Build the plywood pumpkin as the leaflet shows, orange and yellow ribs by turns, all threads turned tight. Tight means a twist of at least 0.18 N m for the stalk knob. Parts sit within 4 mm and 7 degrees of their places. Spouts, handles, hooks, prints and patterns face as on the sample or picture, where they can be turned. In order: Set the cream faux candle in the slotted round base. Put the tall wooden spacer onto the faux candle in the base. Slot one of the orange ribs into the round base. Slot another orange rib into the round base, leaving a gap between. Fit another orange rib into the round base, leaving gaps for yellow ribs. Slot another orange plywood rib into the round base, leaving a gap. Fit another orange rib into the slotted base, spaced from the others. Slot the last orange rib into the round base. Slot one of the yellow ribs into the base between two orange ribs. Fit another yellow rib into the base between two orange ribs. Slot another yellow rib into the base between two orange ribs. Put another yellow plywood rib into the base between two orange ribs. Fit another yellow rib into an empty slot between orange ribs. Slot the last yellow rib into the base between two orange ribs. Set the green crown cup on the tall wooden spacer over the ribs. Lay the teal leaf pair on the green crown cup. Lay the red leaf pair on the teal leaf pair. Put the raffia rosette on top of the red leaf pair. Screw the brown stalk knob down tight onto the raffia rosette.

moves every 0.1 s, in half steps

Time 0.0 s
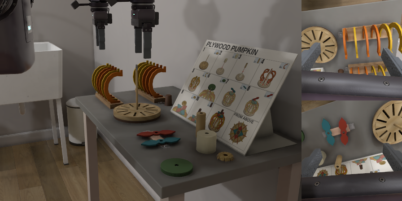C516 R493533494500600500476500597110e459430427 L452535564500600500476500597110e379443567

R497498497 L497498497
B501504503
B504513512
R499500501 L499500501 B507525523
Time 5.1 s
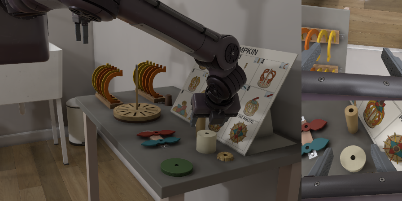C516 R538575464495571571600500507067e477490385 L425535609500600500456500590110e353443597

hold
hold
R499510501
R499524501
R499540501
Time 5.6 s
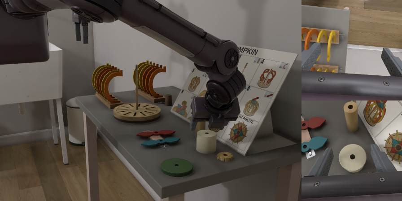C516 R538579464495571571600500507067e478490386 L425535609500600500456500590110e353443597

R499550501
R499544499
R497530500500500500475
R497514500
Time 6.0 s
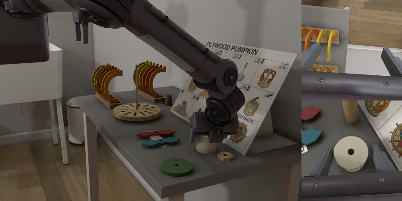C516 R538588464495571571600500507067e482492389 L425535609500600500456500590110e353443597

R497502500
hold
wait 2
R499496499
R499480499
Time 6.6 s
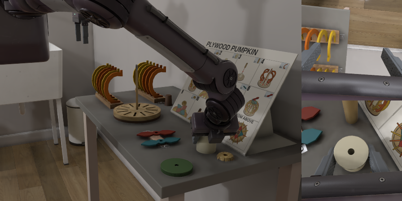C516 R538588464495571570600500507053e482492389 L425535609500600500456500590110e353443597

R499458501
R495424506
R487398515
R469400542
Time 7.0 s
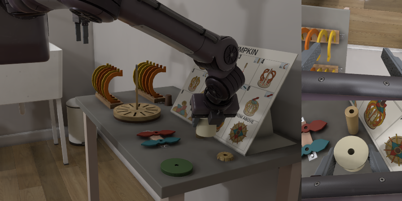C516 R537573466495571571600500507053e477490385 L425535609500600500456500590110e353443597

R448416571
R435434592
R430448601
R427454604
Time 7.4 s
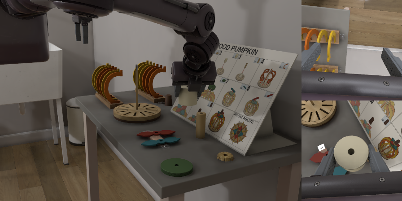C516 R524558484495571570600500507053e475489383 L425535609500600500456500590110e354443597

R426454602e527484521
R426454602501498499500e537478530
R427454604e547476544
R427456604e553476555
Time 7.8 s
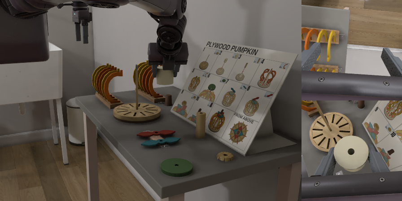C516 R508548507495571570600500508053e482485390 L425535609500600500456500590110e354443597

R427454601e555474565
R427454601501498501500e556468576
R428458597e552466586
R441466579
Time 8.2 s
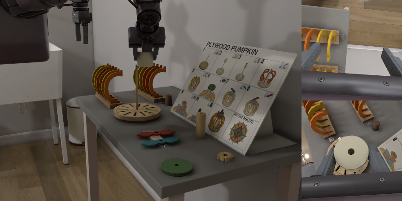C516 R493539530494571570600500509053e494478406 L425536609500600500456500590110e353443597

R457476558
R475498531
R491516510
R499514499
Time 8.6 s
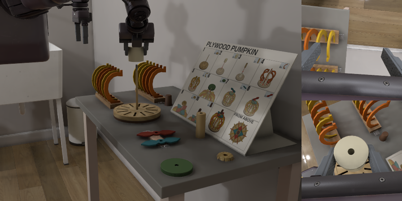C516 R486538539494571571600500509053e498476415 L425535609500600500456500590110e353443597

hold
hold
hold
hold
hold
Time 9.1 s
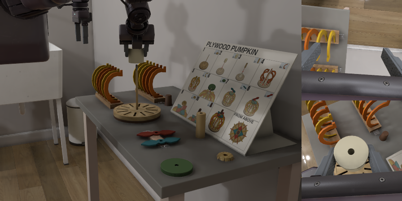C516 R486538538494570571600500509053e498477415 L425535609500600500456500590110e353443597

R500500494
hold
hold
hold
R500506500
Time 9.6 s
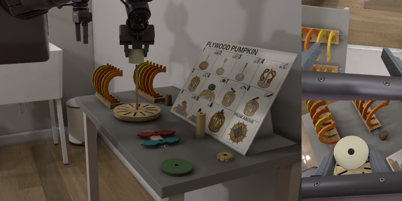C516 R487539538494570571600500509053e498477415 L425535609500600500456500590110e353443597

R501512501
R500518500
R499524499
R499544499
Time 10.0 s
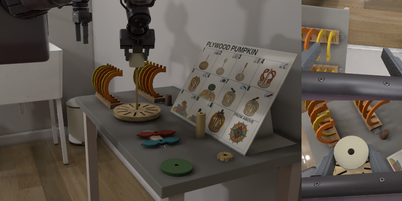C516 R487543539494570571600500509053e499479416 L425535609500600500456500590110e353443597

R500568497e508526512
R500586497
R499594499
R497598497
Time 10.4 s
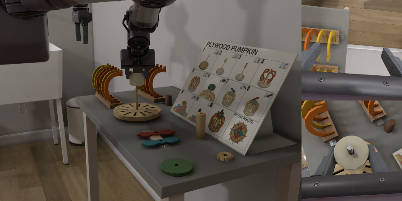C516 R487558539494571571600500509053e501486419 L425535609500600500456500590110e353444597

R498594496
R500580497
R500560497e504526517
R500538497
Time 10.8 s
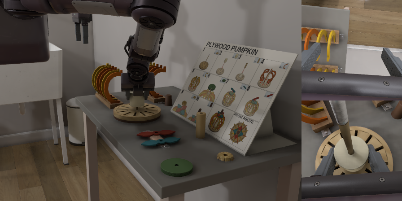C516 R487579539494570571600500509053e502495422 L425535609500600500456500590110e353443597

R499520499
R499508499
hold
hold
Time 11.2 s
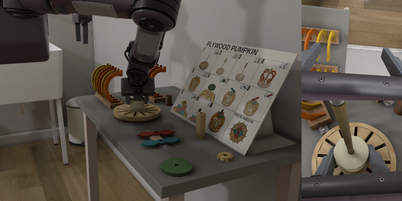C516 R487582539494570571600500509053e502497423 L425535609500600500456500590110e353443597

R500500497500500500513
hold
hold
hold
R499498499
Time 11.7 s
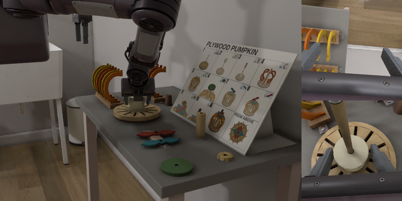C516 R487582538494571571600500509066e502497423 L425535609500600500456500590110e353443597

hold
R499488499
R499474499
R499450499
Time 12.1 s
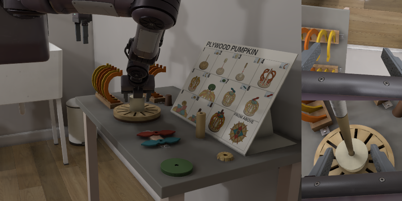C516 R487578539494570571600500509066e502496423 L425535609500600500456500590110e353443597

R500420497
R500396497
R497382497e492440485
R504380493497500500500e489436485
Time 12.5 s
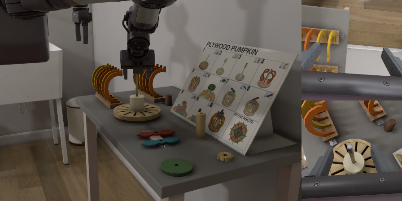C516 R487555538494571571600500509066e500485418 L425536609500600500456500590110e353444597

R515382484493500499500e486438480
R529400467487500499474
R548432446477500499500
R566474428469500499500
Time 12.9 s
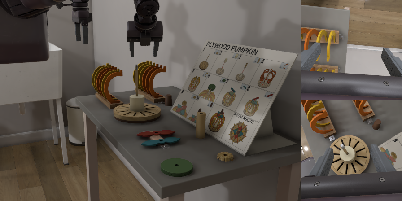C516 R495537530495579561600500508066e497473413 L425535609500600500456500590110e353443597

R580514418464500498500
R584544414463500497500e499482510
R581560414463502497500e504486517
R577566416464502498500e509492524
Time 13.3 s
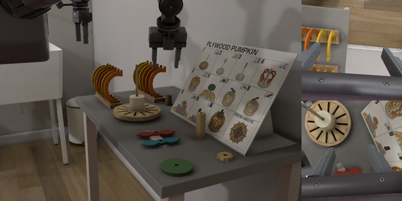C516 R513546511497593538600501507052e496470413 L425535609500600500456500590110e353443597

R575566415464500498500
R577566416464500495500
R577566416464500495500
R570560423467500495500
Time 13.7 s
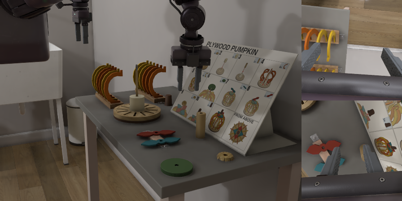C516 R530561493499599512600501507040e498470420 L425535609500600500456500590110e353443597

R560552433471502496500
R541544454480502498500
R517536478491500498500
R504524493
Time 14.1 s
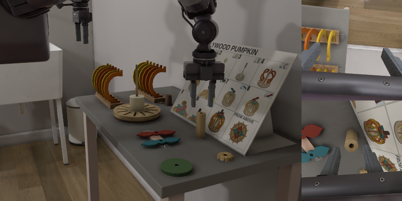C516 R538570485500600500600500507040e501472427 L425535609500600500456500590110e353443597

R500510497
R499502499500500500500
hold
hold
hold
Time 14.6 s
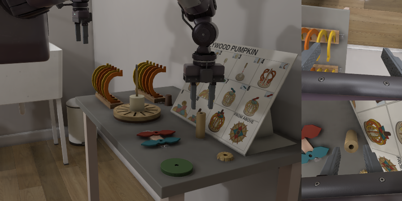C516 R538571485500600500600500507040e501473427 L425535609500600500456500590110e353443597

hold
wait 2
R497508500
R497520500
R499534499
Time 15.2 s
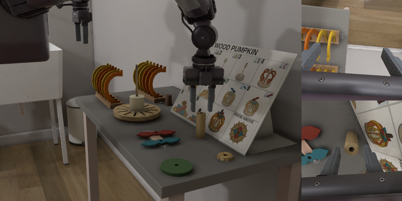C516 R538574486500600500600500507040e502474427 L425535609500600500456500590110e353443597

R499542499e508530509
R497538497e506528505
R498526496500500500478e505520507
R499512499
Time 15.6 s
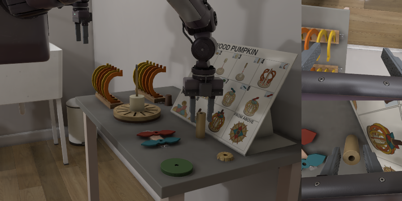C516 R537581485500600500600500507040e503479428 L425535609500600500456500590110e353443597

hold
hold
hold
hold
R498496496
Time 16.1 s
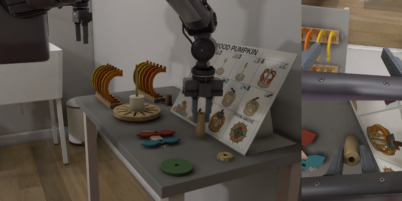C516 R537582486500600500600500507027e503479429 L425535609500600500456500590110e353443597

R497482497
R496464502
R483446517
R464436535
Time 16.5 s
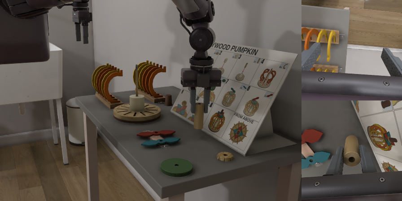C516 R535573488500600500600500507027e502476427 L425535609500600500456500590110e353443597

R442432553
R426430568
R423430576500498500500e495452549
R423430576e488440559
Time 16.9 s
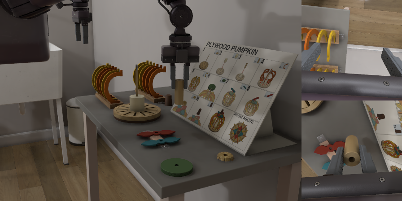C516 R522560501500600500600500507027e501468434 L425535609500600500456500590110e353443597

R421432574e481436564
R421432574e476436567
R423430576e470440567
R424432574e469450566
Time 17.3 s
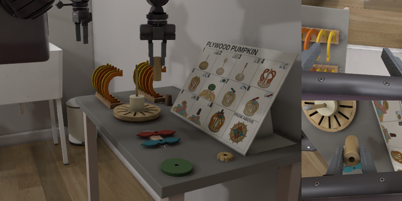C516 R505544519500600500600500508027e496453447 L425535609500600500456500590110e353443597

R424434571500498500500e462450565
R429436568e460456563
R441450555e469472550
R458468538e474480536
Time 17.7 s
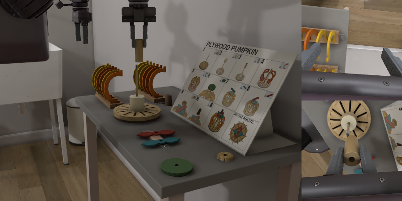C516 R488531535501600500600499509027e488444460 L424535610500600500456500590110e353443597

R478494518e483488522
R492514503e494498513
R500514497e500502506
R500506497e499502504
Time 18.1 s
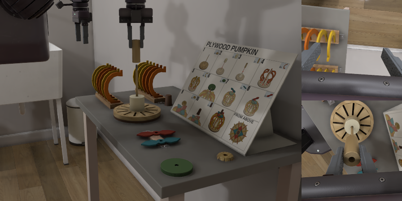C516 R487532536500600500600500508027e485443462 L425535609500600500456500590110e353443597

hold
hold
R499504499
R501512499
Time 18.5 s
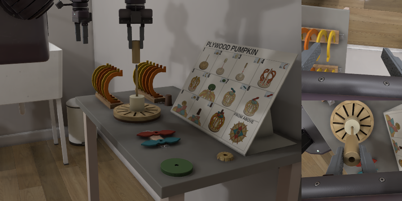C516 R487533536500600500600500509027e485443463 L425535609500600500456500590110e353443597

R501518499
R500524497
R498544496
R500566497
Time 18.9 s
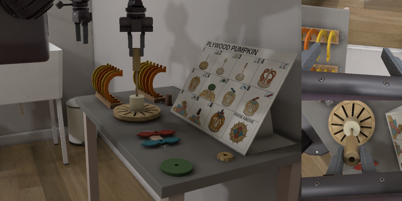C516 R487542536500600500600500508027e487446464 L425535609500600500456500590110e353443597

R499584499
R500588497
R500574497
R500554497
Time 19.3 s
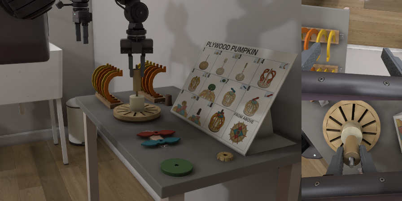C516 R487558537500600500600500509027e492455468 L425535609500600500456500590110e353443597

R497534497
R497520497
hold
R500500497
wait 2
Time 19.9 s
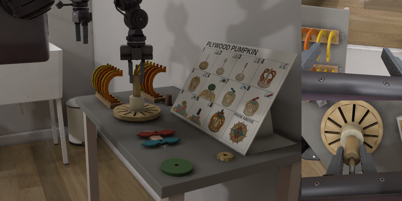C516 R487563537500600500600500508027e493458470 L425535609500600500456500590110e353443597

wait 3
R500500494
hold
R500500497
hold
R499500499500500500511
hold
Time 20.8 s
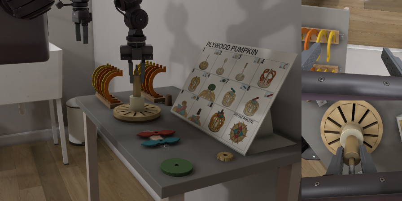C516 R487563536500600500600500508027e493458470 L425535609500600500456500590110e353443597

hold
hold
hold
R500498497
R500496497
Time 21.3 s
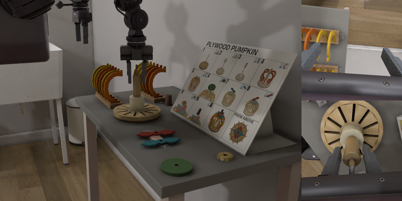C516 R487563536500600500600500509038e493458470 L425535609500600500456500590110e353443597

R500484497
R500464497
R500434494e486462485
R504412490500500500540e480450477
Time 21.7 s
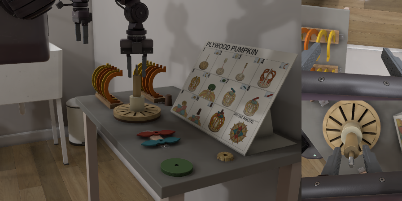C516 R487558536500600500600500509038e491454467 L425535609500600500456500590110e353443597

R517416475500500500540
R534436453500500500540
R555468429500500500540
R571496411500500500540
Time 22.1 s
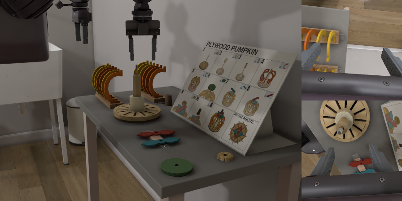C516 R495542527501600500600499509069e490446455 L424535609500600500456500590110e353443597

R576508405
R575510403499502501500
R575510403
R575510403e507522429
